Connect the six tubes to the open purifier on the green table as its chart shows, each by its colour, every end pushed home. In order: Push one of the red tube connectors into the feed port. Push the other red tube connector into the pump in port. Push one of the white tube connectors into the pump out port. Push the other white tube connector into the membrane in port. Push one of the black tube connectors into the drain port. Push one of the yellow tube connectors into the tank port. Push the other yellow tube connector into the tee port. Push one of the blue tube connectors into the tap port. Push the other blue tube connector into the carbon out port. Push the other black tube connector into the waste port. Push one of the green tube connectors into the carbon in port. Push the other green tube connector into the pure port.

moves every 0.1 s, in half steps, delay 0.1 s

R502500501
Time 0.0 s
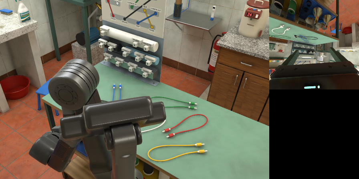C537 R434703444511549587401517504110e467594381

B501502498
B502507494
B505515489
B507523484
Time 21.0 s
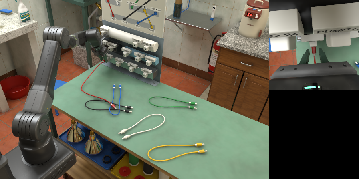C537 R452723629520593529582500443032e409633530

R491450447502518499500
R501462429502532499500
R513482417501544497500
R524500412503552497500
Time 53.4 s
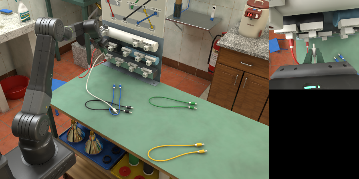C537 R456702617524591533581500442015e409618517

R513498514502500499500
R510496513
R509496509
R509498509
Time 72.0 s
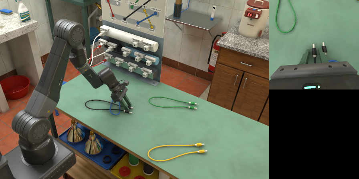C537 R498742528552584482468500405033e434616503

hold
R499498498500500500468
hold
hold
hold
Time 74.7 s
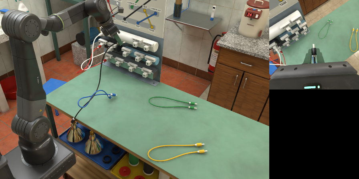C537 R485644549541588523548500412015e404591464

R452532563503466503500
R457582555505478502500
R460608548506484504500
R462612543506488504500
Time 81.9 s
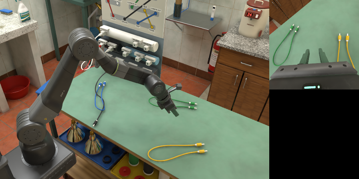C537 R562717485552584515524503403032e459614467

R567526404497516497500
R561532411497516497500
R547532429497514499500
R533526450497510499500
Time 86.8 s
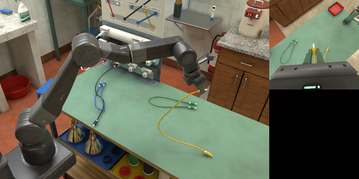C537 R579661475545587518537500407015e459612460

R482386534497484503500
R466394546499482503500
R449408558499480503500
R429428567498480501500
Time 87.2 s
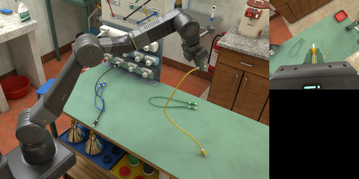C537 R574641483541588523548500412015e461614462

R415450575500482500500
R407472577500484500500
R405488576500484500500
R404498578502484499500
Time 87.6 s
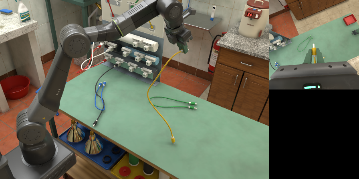C537 R556632500538589527560499420015e448606466

R403504576502484499500
R403516576500486500500
R407528577501486502500
R415544573501486502500
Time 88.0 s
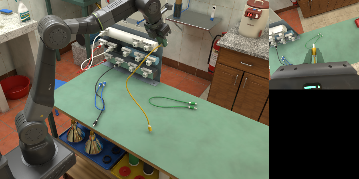C537 R535635517535588532568499427015e430598466

R421560568502488499500
R431576562502490499500
R442588552502490499500
R455600546502492499500
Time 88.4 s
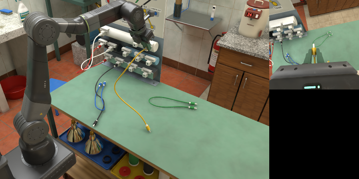C537 R519649532532588535574500433015e420594466

R462606541502494499500
R464610538500494500500
R467610534500494500500
R467608534502496499500
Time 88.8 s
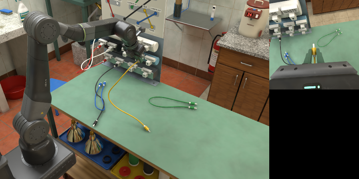C537 R510677543531587538578500437015e420595471

R467608534502496499500
R468610536502494499500
R471610537502494499500
R479604542502496499500
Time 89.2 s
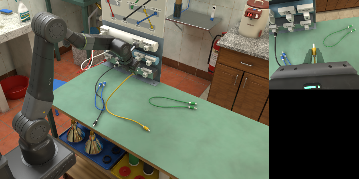C537 R504702551530587540580500440015e424600481

R490594551502496499500
R506578557
R520558559500498500500
R532542562
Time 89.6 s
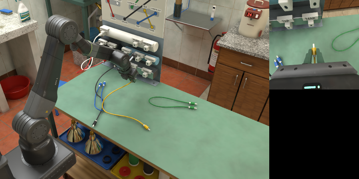C537 R505720563529587540581500442015e432609495

R539530562
R534520552
R526512539
R515506519
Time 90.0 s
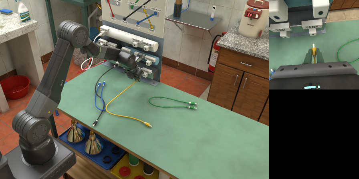C537 R512725575529587540582500442015e439618504

R504500505
hold
hold
hold
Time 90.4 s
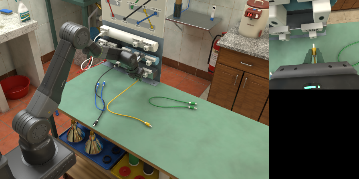C537 R513725576529587541582500442015e439619504

hold
R499498498
R501498497
hold
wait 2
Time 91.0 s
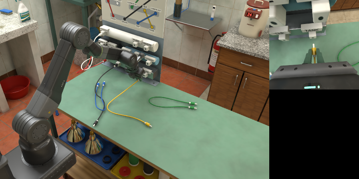C537 R513725576529587541582500442015e439619504

R506500508
R511500519502500499500
R511498519
R508498514
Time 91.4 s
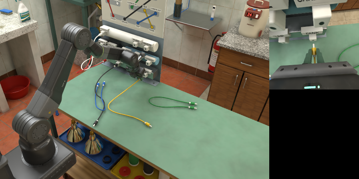C537 R515726579529586541581500442015e440621506

R507498510
R507498510
R507498510
R509498511
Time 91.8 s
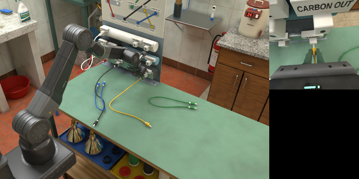C537 R517726581529586541582500442015e441622507

R510500513501500497500
R512500517
R512502517
R515502519
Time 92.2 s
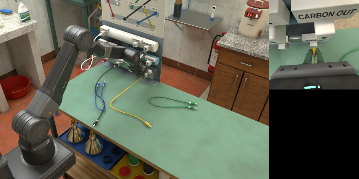C537 R518725583529586541582500442015e442624509

R511502515504500498500
hold
hold
R504500505503500497500
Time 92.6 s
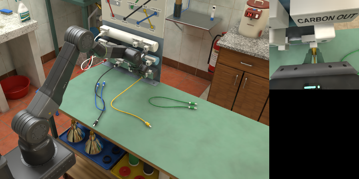C537 R519726584529587541582500442015e443625509

R499500498501500497517
R497498497
R497498497
hold
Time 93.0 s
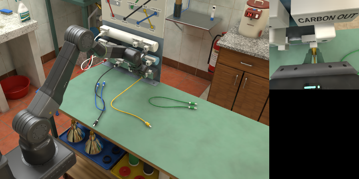C537 R519726584529586541582499442018e442625509

hold
hold
R498494495
R489476481
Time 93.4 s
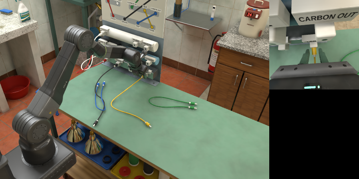C537 R518725584530586541582499442032e442624508

R480458465500504500500
R480454445500516500500
R488464429500530500500
R499484419501542502500
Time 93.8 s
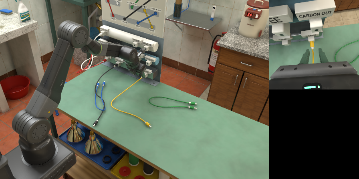C537 R515717572534586537574500433032e436615500

R506502416501552502500
R510512414498556501500
R509512413498558501500
R509512413500558500500
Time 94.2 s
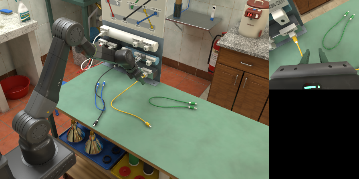C537 R517718556544587523546500411032e435611496

R509512413500556500500
R507512413500556500500
R506512412500558500500
R505512412500558500500
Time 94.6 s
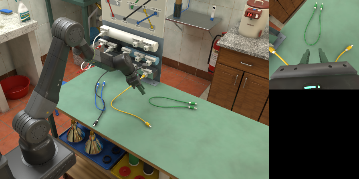C537 R519721534550587500499500400032e436610493

R505514412500556500500
R503514413500556500500
R503512413500558500500
R503512413500556500500
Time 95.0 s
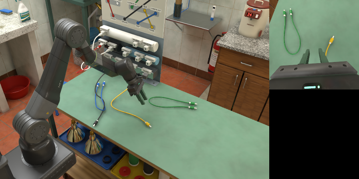C537 R520724518546587482462501408032e438610491

R503512418500552500500
R499508435500544500500
R499506454500532500500
R497502475500516500500
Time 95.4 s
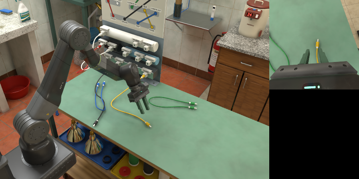C537 R520727502536587467431501427032e443611489

R499500492
hold
R498498501498500501500
R497498499
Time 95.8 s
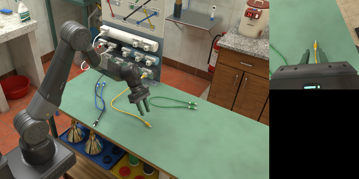C537 R520727500535587465428501431032e444612488

hold
R499502498
R505520491498506496500
R508538483496512495500
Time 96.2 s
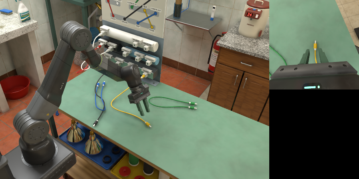C537 R521728500534587464428500431032e444612488

R509542481496514495500
R508538483496512495500
R505532487497506497500
R504526489499502498500
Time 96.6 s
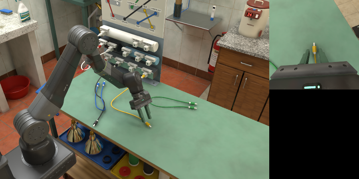C537 R523737496533584458421500438032e450618492

R504522489
R503518492
R501512497
hold
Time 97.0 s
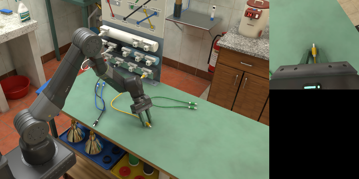C537 R524742494534584458421500438032e454621493

hold
R497498499500500500468
hold
hold
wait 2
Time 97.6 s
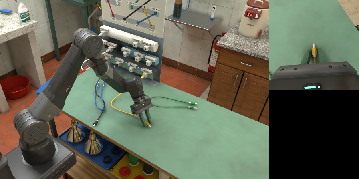C537 R524742494533584458421500438016e454621493

hold
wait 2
R492472510
R482444523499496498500
R475432542500484500500
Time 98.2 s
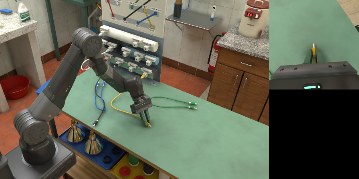C537 R523738496534584458422501438015e450618493

R471434557500470500500
R470444570500456500500
R472456578501446502500
R472462580501442502500
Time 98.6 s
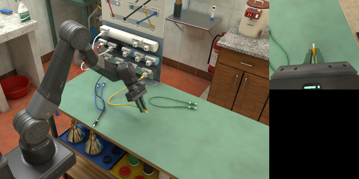C537 R518726507542584466437501423015e441611491

R470464579501440502500
R470466579501440502500
R470466579501442502500
R468466580501442502500
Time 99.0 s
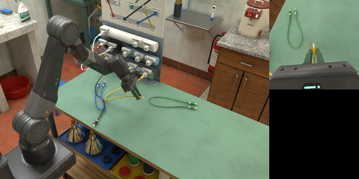C537 R511718528552585490483500402015e429605489

R468466580501442502500
R468464580501442502500
R465464579499440503500
R465464579499440503500
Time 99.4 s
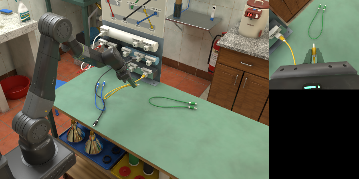C537 R504710546550585514527499404015e423602488

R463466580499442503500
R469468586499442503500
R477470591499442503500
R493480593500452500500
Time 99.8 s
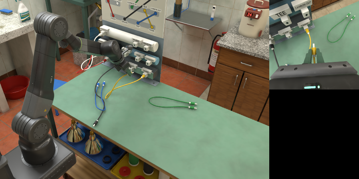C537 R497704562540586531562499421015e421602489

R509490588500466500500
R519498572500480500500
R524502553500490500500
R516502526
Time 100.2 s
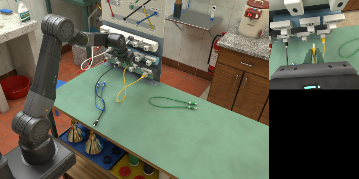C537 R499701582530587540581499441015e426608497

hold
hold
hold
hold
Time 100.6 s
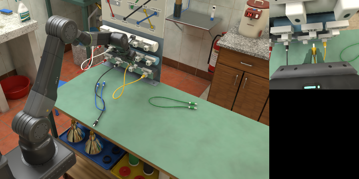C537 R501702585529587541581499442015e427610500

hold
hold
hold
hold
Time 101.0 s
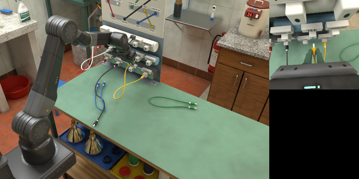C537 R501702585529587541581499442015e427610500

hold
hold
hold
R506498508
